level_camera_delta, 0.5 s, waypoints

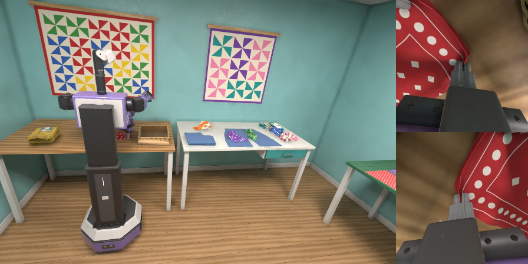R -656 867 1852, -8 99 -11, -56 -14 -82, 2. L -625 866 1728, -6 100 4, 83 7 -55, 2. Base. Camera 881, 4 39 92, 100 -9 0

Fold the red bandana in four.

R496482501500502496498 L494481498500499496498 B500500500
